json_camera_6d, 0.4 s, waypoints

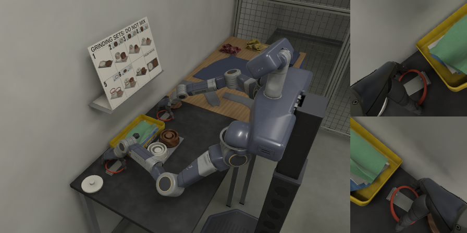R -68 -10 1847, -1 78 63, -87 -32 38, 96, tips 15 -15 122, 21 104 125, 4 102 125, -12 102 121, -28 98 106. L -311 247 1524, -1 78 63, 87 31 -38, 96, tips 15 14 122, 21 -104 125, 4 -103 125, -12 -102 122, -28 -97 106. Base. Camera 1170, 1 -78 -63
{"right": {"position": [-0.068, -0.010, 1.847], "rotation": [-0.498, 0.545, -0.675, -0.867, -0.317, 0.383], "gripper": 0.096, "thumb": [0.015, -0.015, 0.122], "index": [0.021, 0.104, 0.125], "middle": [0.004, 0.102, 0.125], "ring": [-0.012, 0.102, 0.121], "little": [-0.028, 0.098, 0.106]}, "left": {"position": [-0.311, 0.247, 1.524], "rotation": [0.491, -0.543, 0.681, 0.871, 0.314, -0.378], "gripper": 0.096, "thumb": [0.015, 0.014, 0.122], "index": [0.021, -0.104, 0.125], "middle": [0.004, -0.103, 0.125], "ring": [-0.012, -0.102, 0.122], "little": [-0.028, -0.097, 0.106]}, "base": [0.000, 0.000, 0.000]}

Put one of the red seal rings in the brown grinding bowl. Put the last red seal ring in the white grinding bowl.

{"right": {"position": [-0.068, -0.010, 1.847], "rotation": [-0.498, 0.545, -0.675, -0.867, -0.317, 0.384], "gripper": 0.086, "thumb": [0.015, -0.003, 0.125], "index": [0.021, 0.099, 0.126], "middle": [0.004, 0.102, 0.125], "ring": [-0.012, 0.097, 0.121], "little": [-0.028, 0.098, 0.106]}, "left": {"position": [-0.311, 0.247, 1.525], "rotation": [0.503, -0.539, 0.676, 0.864, 0.317, -0.390], "gripper": 0.086, "thumb": [0.015, 0.005, 0.125], "index": [0.021, -0.101, 0.126], "middle": [0.004, -0.101, 0.125], "ring": [-0.012, -0.097, 0.122], "little": [-0.028, -0.099, 0.105]}, "base": [0.000, 0.000, 0.000]}
